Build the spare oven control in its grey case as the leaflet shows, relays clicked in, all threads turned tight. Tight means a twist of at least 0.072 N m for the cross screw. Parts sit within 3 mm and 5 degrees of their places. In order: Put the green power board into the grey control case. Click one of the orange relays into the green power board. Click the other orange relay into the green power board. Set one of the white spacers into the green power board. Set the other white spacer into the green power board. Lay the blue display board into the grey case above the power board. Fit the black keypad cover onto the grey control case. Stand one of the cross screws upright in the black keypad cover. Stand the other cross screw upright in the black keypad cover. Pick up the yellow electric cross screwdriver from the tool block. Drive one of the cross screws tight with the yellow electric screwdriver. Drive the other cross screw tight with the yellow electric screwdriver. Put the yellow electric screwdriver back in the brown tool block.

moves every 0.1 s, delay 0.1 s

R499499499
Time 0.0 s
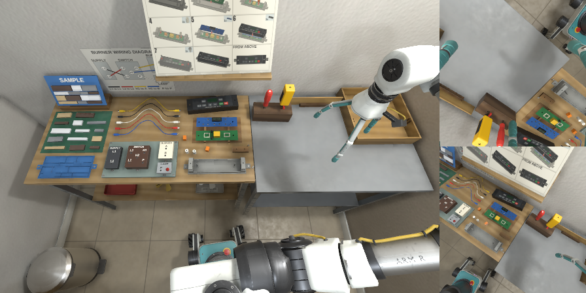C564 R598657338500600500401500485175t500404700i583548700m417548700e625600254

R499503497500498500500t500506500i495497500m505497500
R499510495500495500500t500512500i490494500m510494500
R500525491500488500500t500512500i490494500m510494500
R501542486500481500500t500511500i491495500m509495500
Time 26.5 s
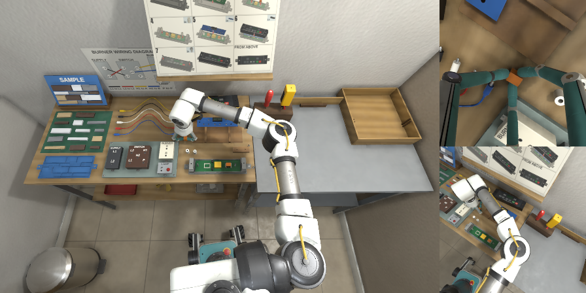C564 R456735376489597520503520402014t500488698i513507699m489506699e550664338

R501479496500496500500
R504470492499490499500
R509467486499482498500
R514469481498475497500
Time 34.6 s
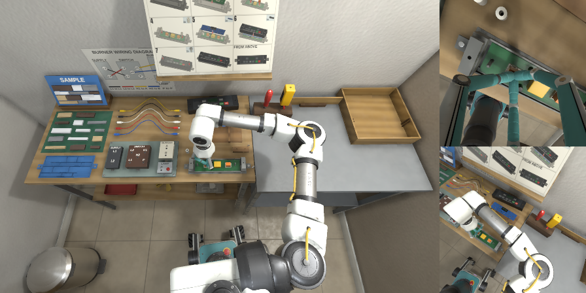C564 R483729341499600501600501500000t500497699i505504699m495505699e571662336

R500507499t500508497i490493496m510492496
R499499500t500498499i499498498m502497498
R494485504499497499500t500487500i508503500m492503500
R485471511500493500500t500484501i512506501m488506501
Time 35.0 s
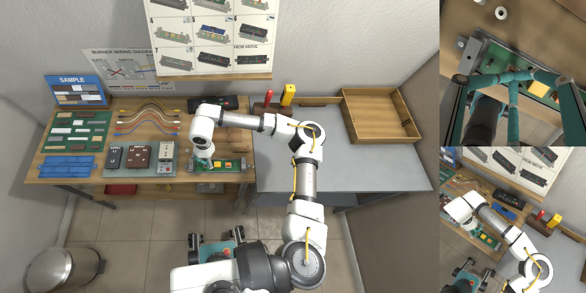C564 R483729340500600500600500500000t500495698i506504698m494504698e571662335

R468469522500487500500
R454479533500482500500
R447496539500480500500
R449507538501480500500
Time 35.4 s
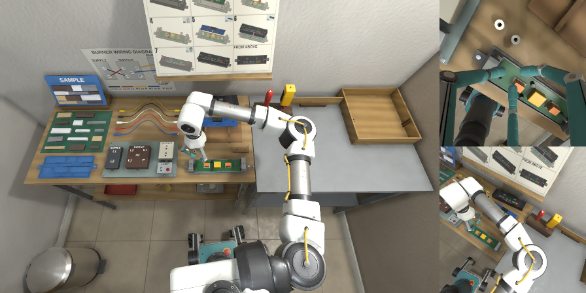C564 R472721348500600499599500515026t500481700i517510699m483510699e562657337

R461513528501484500500
R475514518501488501500
R488511509501493501500
hold
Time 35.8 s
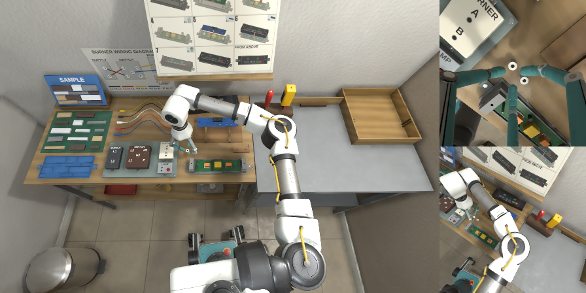C564 R461726357500600499594500533026t500481700i517510699m483510699e547658338

hold
hold
hold
R499503499
R498507499
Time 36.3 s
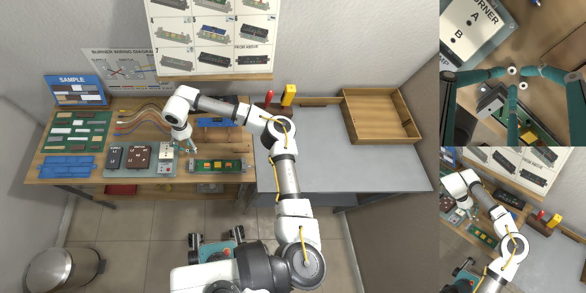C564 R460726357500600500594500534026t500481700i517510699m483510699e547659338

R497514498
R497517498501500499500
R498517499
R499513499
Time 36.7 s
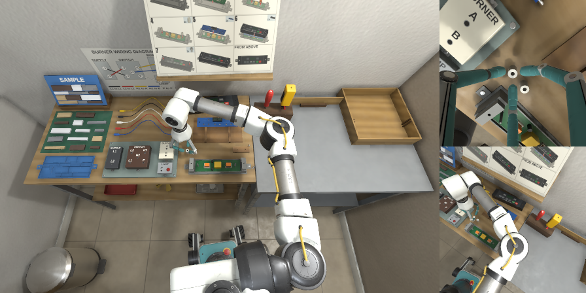C564 R460730357500600500594500534026t500481700i517510699m483510699e547661338

R499508499
hold
hold
hold
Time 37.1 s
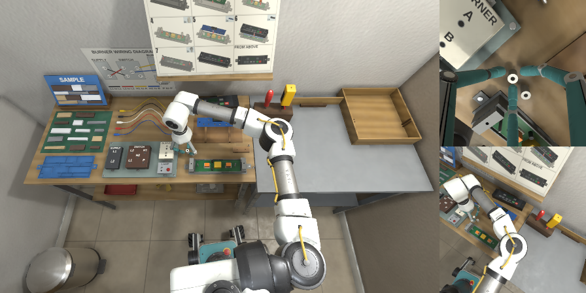C564 R460734357500600500594500534026t500481700i517510699m483510699e546662338

Rt500503500i498499500m502499500
Rt500505500i496498500m504497500
Rt500505500i496498500
Rt500505500i496497500m504498500
Rt500504500i496497500m504498500
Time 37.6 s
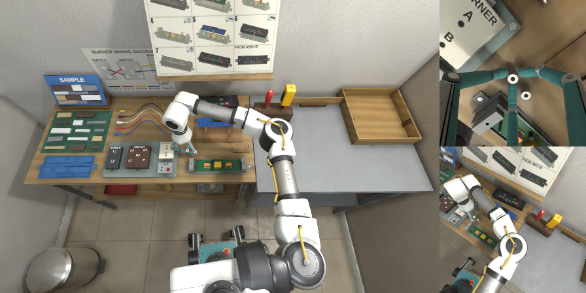C564 R460734357500600500594500534016t500486700i513508699m487507699e546662338

Rt500502499i498499499m502499499
Rt500505498i493496497m507496497
Rt500509496i488493495m512493495
R499498499t500510496i487492495m513492495
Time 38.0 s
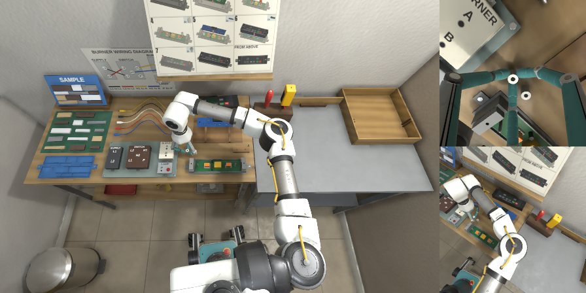C564 R460734357500600500594500534012t500488699i511506699m489506699e546662338

R499493499i488493495
R500486498t500509497
R501474496500496500500
R504466492500490500500
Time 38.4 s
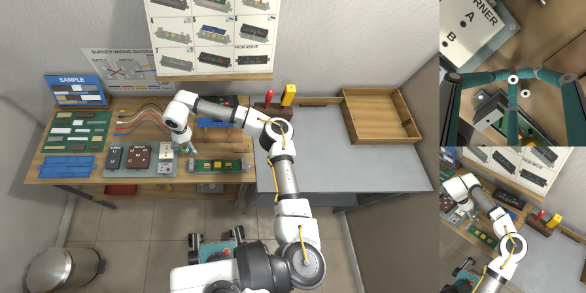C564 R460731357500600500594499534010t500489698i510506699m489506699e546661338

R509466486500480500500
R515473478500473500500
R520485471500468500500
R523494466500467500500
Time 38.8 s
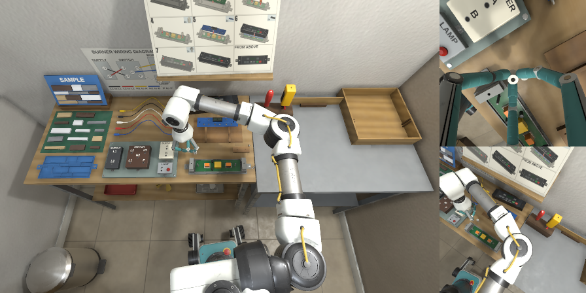C564 R463722353500600501584500554010t500489698i510506699m489506699e550656338

R523500465500468499500
R522501467499471499500
R517501475499477499500
R511501483499484500500
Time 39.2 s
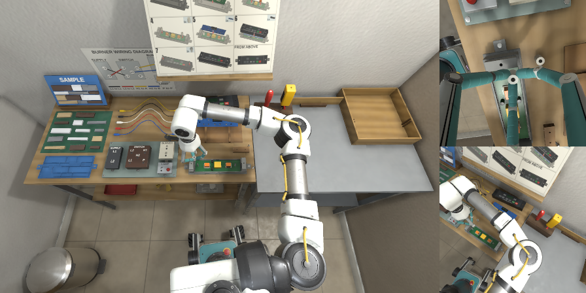C564 R471721342500600501559499580010t500489698i510506699m489506699e558656338

R505500490
hold
hold
hold
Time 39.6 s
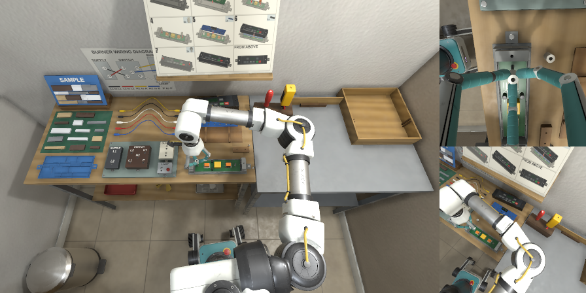C564 R473722339500600500551500586010t500489698i510506699m489506699e561657337

hold
R500503499500500498500
R500506498500499497500
R500509498
R499509498
R500511499
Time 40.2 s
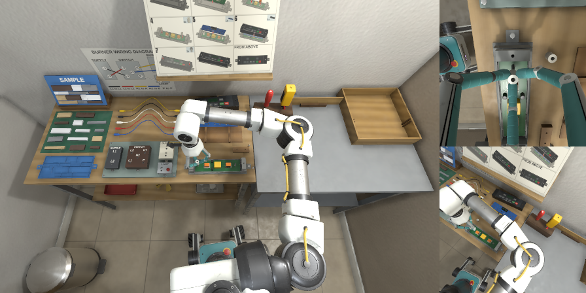C564 R473723339502600500550499587010t500489698i510506699m489506699e560657337

R500513499
R500516499
R500516499
R500511499
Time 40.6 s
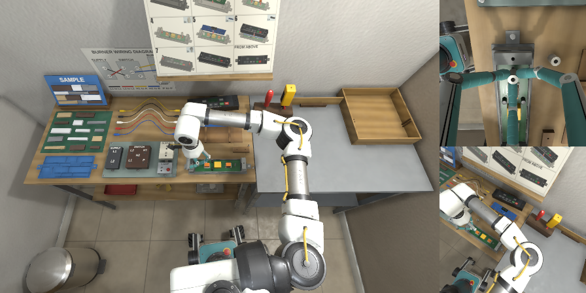C564 R473728339502600500550499587010t500489698i510506698m490506699e560660337

hold
hold
hold
hold
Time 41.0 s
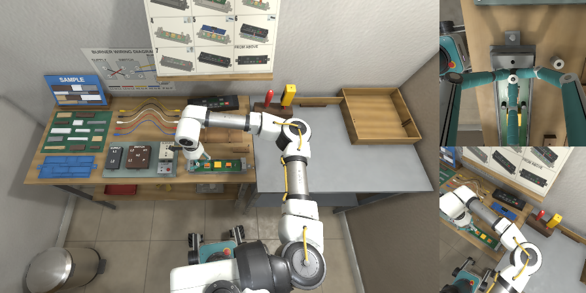C564 R473731339502600500550499587010t500489698i511506699m490506699e561661337

Rt500504499i494496498m506496498
Rt500501500i500500501m500500501
Rt500499500i501501500m499501500
Rt500499500m498501500
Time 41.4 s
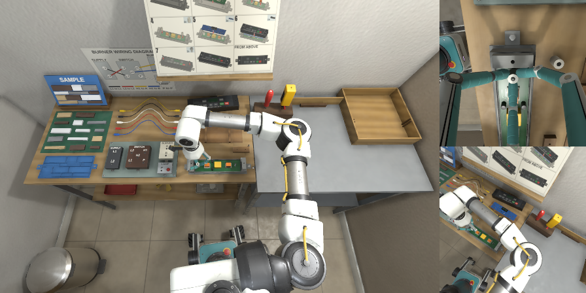C564 R473731339502600500550499587012t500488699i512506699m490507699e561661337

Rt500498499i501501499
hold
hold
Rt500499501m499500500
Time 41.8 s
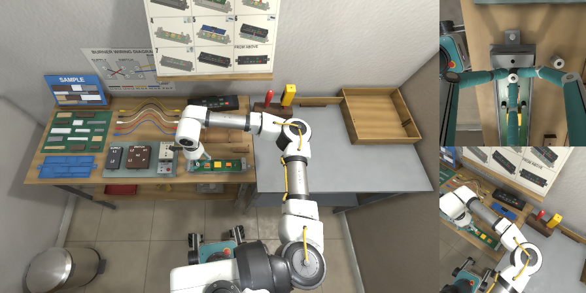C564 R474731339502600500550499587016t500486698i513507699m488508699e561661337

R499496499t500498501i501501501m498501500
R499490499
R498481501501503500500
R497472505501508500500m499500500
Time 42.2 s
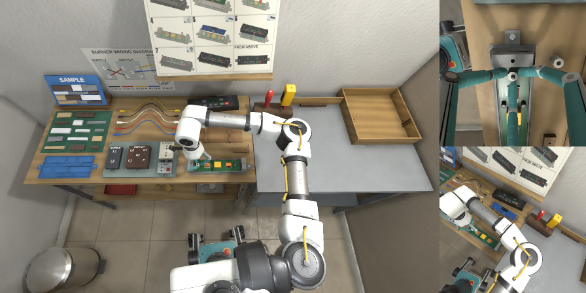C564 R474730339502600500550499587019t500484699i514508699m486508699e561661337

R496471514500516500500
R494479524500524501500t500499500
R492490531500530501500
R491497534500533501500
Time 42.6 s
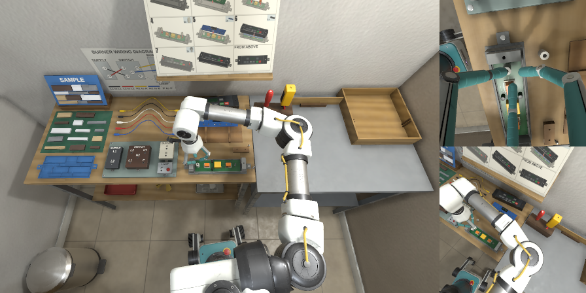C564 R473722343502600500562499578020t500484699i514509699m485508699e559657338

R492503531500532500500
R493510525501530500500
R495515518501525500500
R497514511501519501500
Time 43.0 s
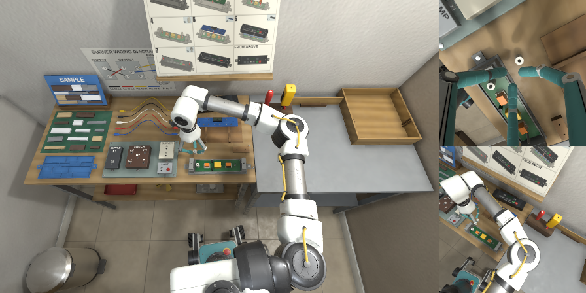C564 R470722353501600499586499550021t500483699i514509699m485508699e556657338

R498510506501512501500
hold
hold
hold
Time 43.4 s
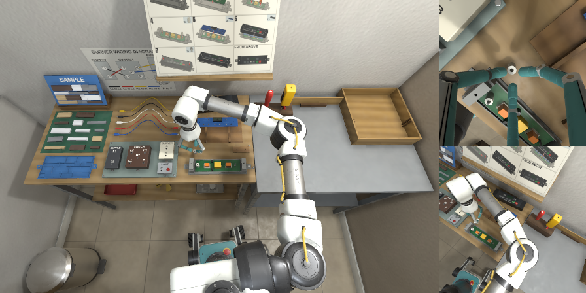C564 R469726357500600500594500534021t500483699i514509699m485508699e556659338

hold
R499503498t500498500i502501500m498501500
R498507498
R497513498i502501500
R497516499
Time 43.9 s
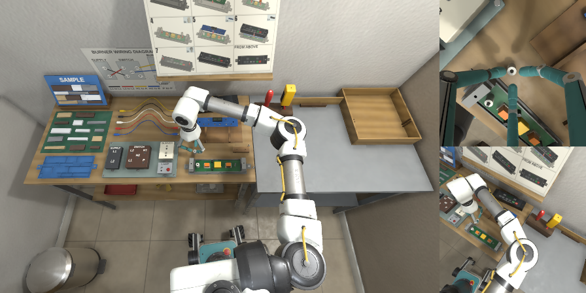C564 R469728357500600500594500534025t500481699i516509700m484509699e555660338

R498516499
R499513499
R499508499
hold
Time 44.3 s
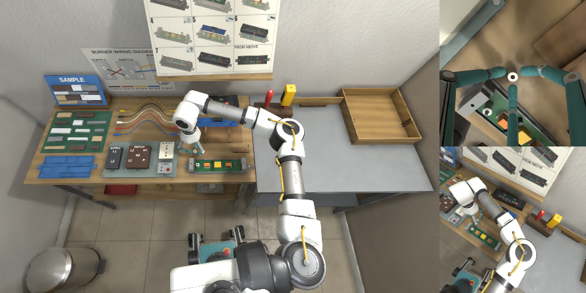C564 R469733357500600500594500534025t500481699i517510700m484509699e555663337

hold
hold
Rt500502500i498498500m502499500
Rt500504500i496497500m504498500
Ri496497500m504498500
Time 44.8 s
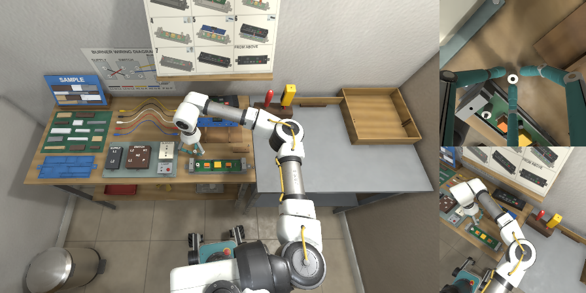C564 R468734357500600500594500534024t500481699i516509700m484509699e555663337

Rt500504500i495498500m504498500
Rt500504500i496498500m504498500
Rt500504500m503498500
Rt500502499i496498498m504498498
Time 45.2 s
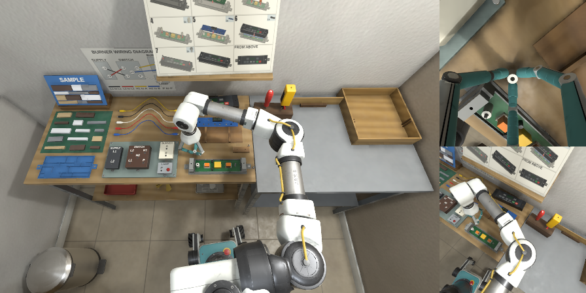C564 R468734357500600500594500534014t500487699i511506700m488507700e555663337

Rt500505498i490495496m509495496
Rt500509496i486492494m514492494
Rm513492495
R500498498
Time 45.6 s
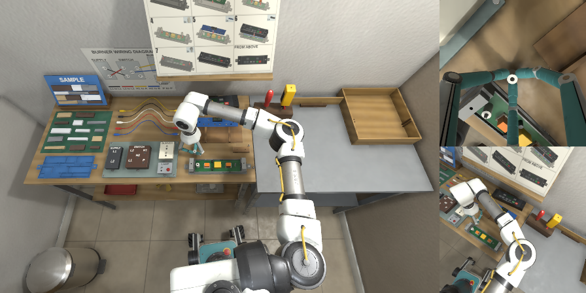C564 R468734357500600500594500534011t500488699i510505699m489506699e555663337

R500493499i487494495
R501485498e501490501
R506472497
R514464493
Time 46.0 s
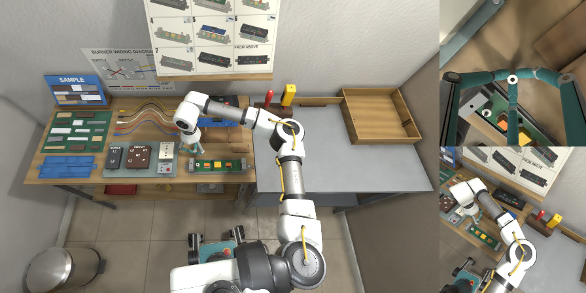C564 R469732357500600500594500534010t500488698i509505699m489506699e555662337

R531466487
R547474481
R559487477
R564494475
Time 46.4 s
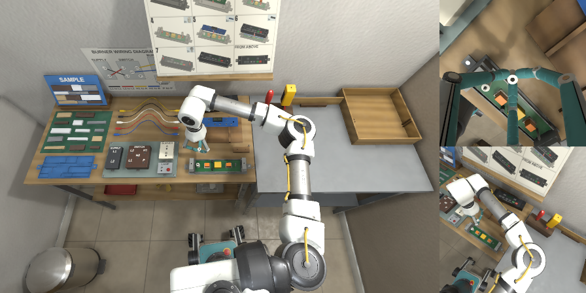C564 R477722353500600500594500534010t500488698i509505699m489506699e565656337

R565499475
R564501475
R560501476
R555501478
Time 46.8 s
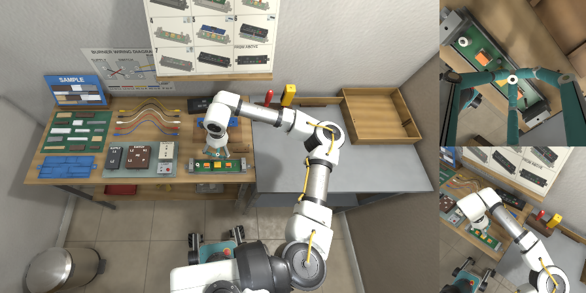C564 R499721346500600501594500534010t500488698i509505699m489506699e586656330

R542500482
R529500487
R515500493
hold
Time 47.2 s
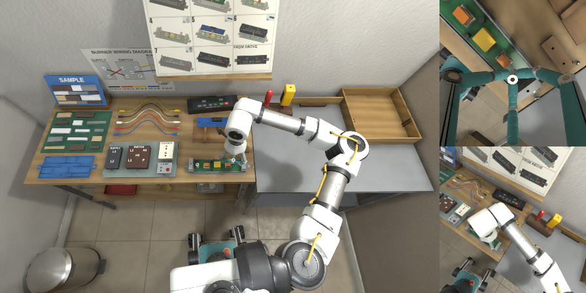C564 R514721340500600500594500534010t500489698i509505699m489506699e600657322

hold
Rt500507498i487495495m514492494
hold
hold
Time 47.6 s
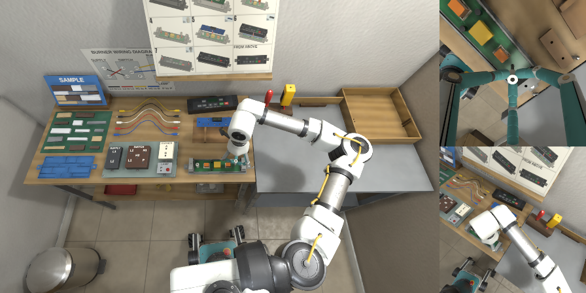C564 R516721339500600500594500534010t500488698i509505699m489506699e602657321

R498502499500501498500
R497506500
R497508500499501498500
R498509500
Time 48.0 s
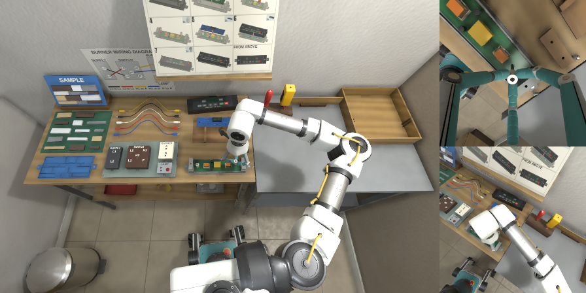C564 R516722340501600500594499533010t500488698i509505699m490506699e601657322

R499511499500500499500
R500513499
R499515498
R499515498
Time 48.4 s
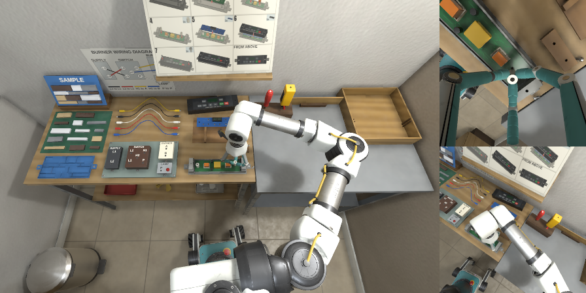C564 R516726340503600499594498533010t500488698i509505699m490506699e600659322

R499510499
R499505499
hold
hold
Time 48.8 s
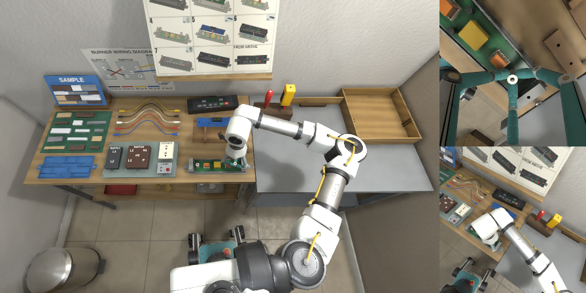C564 R516730340503600499594498533010t500488698i509505699m490506699e600661322

hold
Rt500506498i490496496m510494496
Rt500502500i497499499m503498499
Rt500499500i501500500m499500500
Rt500499500i501501500m499501500
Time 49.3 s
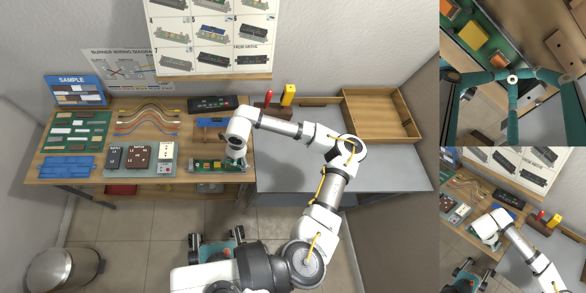C564 R516730340503600499594498533012t500488699i510506699m489507699e600661322

Rt500498500i501501500m499501500
Rt500498500i501501500
R499498499
R499492499e502494499
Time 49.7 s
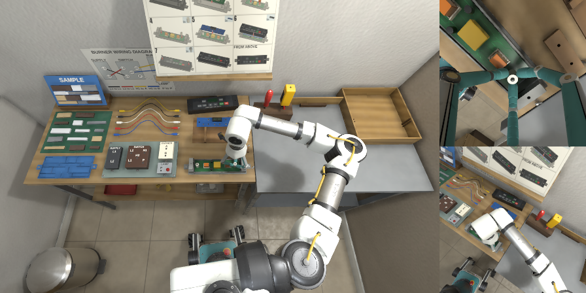C564 R516730340503600499594498533015t500486698i512507699m487508699e600661322

R499484499
R499479499i502501500m499500500
R499478499t500499501
R500484499t500498501i502501500m498501500
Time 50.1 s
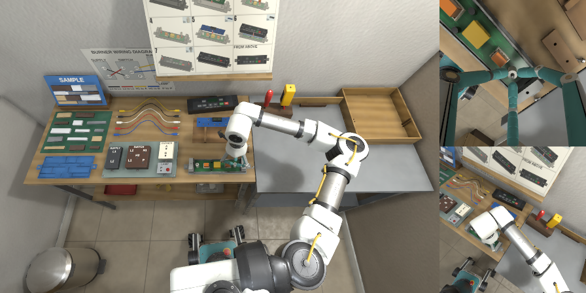C564 R516726340503600499594498533017t500485698i513508699m487508699e600659322

hold
R499496499
hold
hold
Rt500496501i504502501m497502501
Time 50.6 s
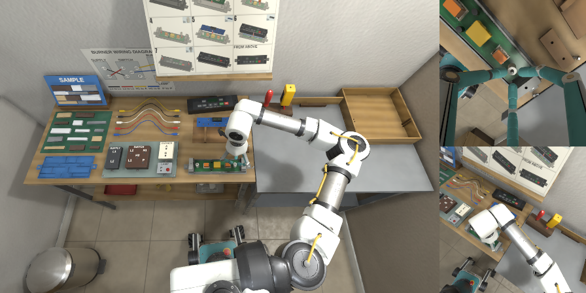C564 R516723340503600499594498533020t500484699i514508699m485509699e600657322

Rt500477505i520512505m480511505
Rt500449506i544526506m456525506
Rt500435500i557533500m443533500
Rt500448494i546526494m454527494
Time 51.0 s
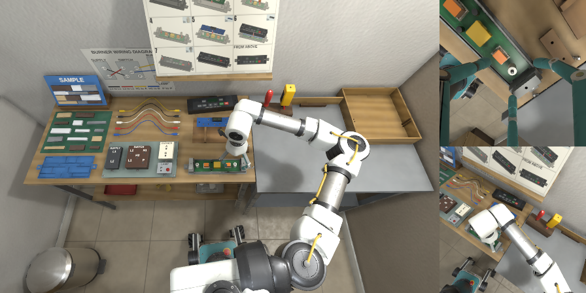C564 R516723340503600499594498533100t500442706i548528706m452528706e600657322

Rt500474494
Ri509505497
hold
hold
Rt500505500i495497500m505497500
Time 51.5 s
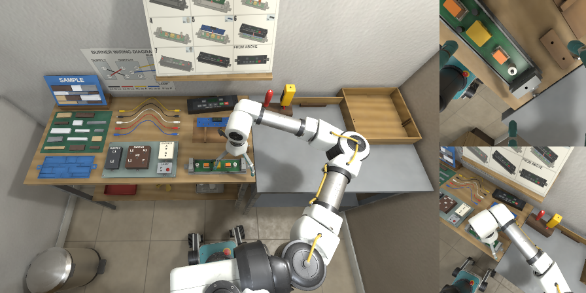C564 R516723340503600499594498533175t500404700i584548700m417548699e600657322

Rt500511500i490494500m510494500
Rt500512500i490494500m510494500
Rt500511500i491495500m510494500
Rt500511500i490495500m510494500
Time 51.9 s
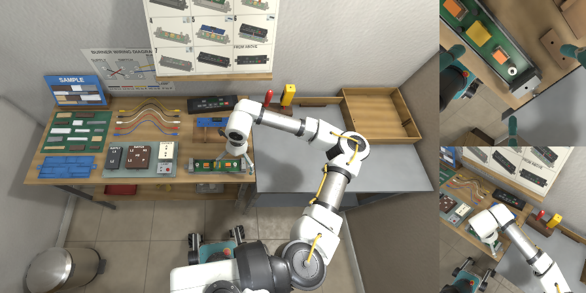C564 R516723340503600499594498533154t500417700i572542700m428542700e600657322

Rt500511500i491495500m510494500
Rt500511500i491494500m510494500
Rt500511500i491494500m510494500
Rt500511500i490494500m510494500
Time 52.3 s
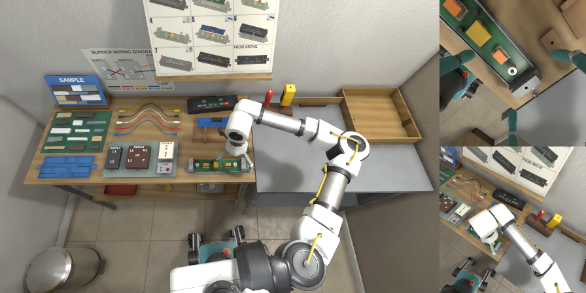C564 R516723340503600499594498533124t500432700i560535700m441534700e600657322

Rt500511500i490495500m510494500
Rt500511500i490495500m510494500
Rt500511500i490494500m510494500
Rt500512500i490494500m510494500
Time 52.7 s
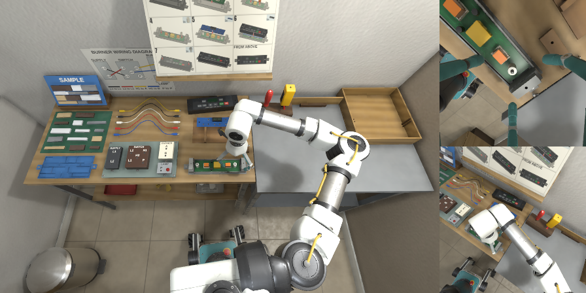C564 R516723340503600499594498533094t500447700i547528700m454526700e600657322

Rt500512492i490494496m511494490
Rt500512481i490494486m511494480
Rt500512470i490494476m510495470
Rt500511478i490494474m508496479
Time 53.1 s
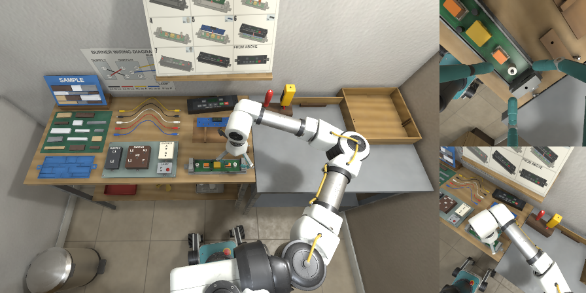C564 R516723340503600499594498533058t500464685i532519689m471517684e600657322

Rt500504489i497499487m502499490
Rt500503498i498499493m502499498
Rt500502499i501500501m502499499
R498499501501498501500t500507497i495497499m507496497
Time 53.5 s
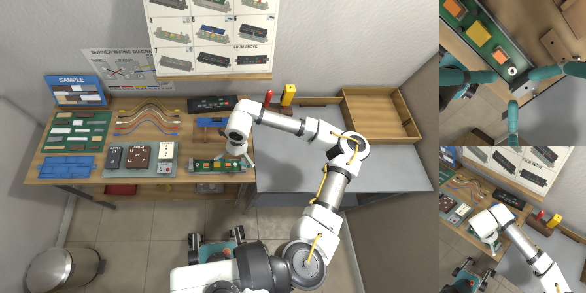C564 R516723340503600499594498533044t500472668i525515669m476514668e600657322

R495500506501496502500t500501500i498499498m500499500
R489502515503490504500t500498501m498501501
R481504525505484507500
R475506535508477509500
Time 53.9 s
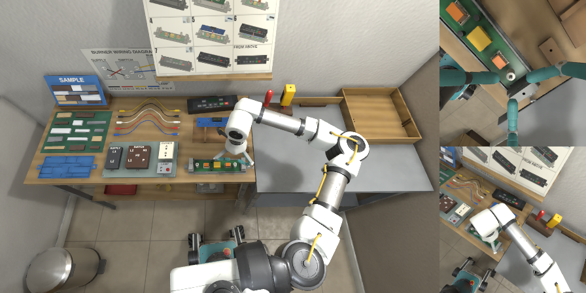C564 R512724344499600502591501542041t500473668i523514668m477513667e599658323

R471507540510473510500
R470507544512472510500
R469508545514471510500
R470509548515470509500
